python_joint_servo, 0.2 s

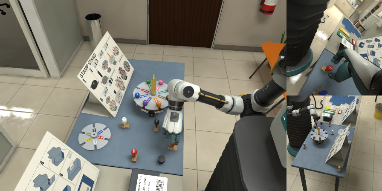R joints -3 18 119 57 -102 -66, 323 -188 92, 0 1 -100, 5 100 1, 34, tips 15 22 124, 23 71 125, 7 71 125, -10 40 66, -21 39 60. Torso joints 445. Base. Camera 371 357 888, 11 -70 -71, -99 -14 -1
arm.servo_j([-0.051, 0.309, 2.076, 0.990, -1.785, -1.144])
arm.gripper.move(0.034)
arm.move_thumb(0.015, 0.022, 0.124)
arm.move_index(0.023, 0.071, 0.125)
arm.move_middle(0.007, 0.071, 0.125)
arm.move_ring(-0.010, 0.040, 0.066)
arm.move_little(-0.021, 0.039, 0.060)
torso.move(0.445)
base.move(0.000, 0.000, 0.000)

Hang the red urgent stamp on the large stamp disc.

arm.servo_j([-0.044, 0.307, 2.066, 0.988, -1.785, -1.149])
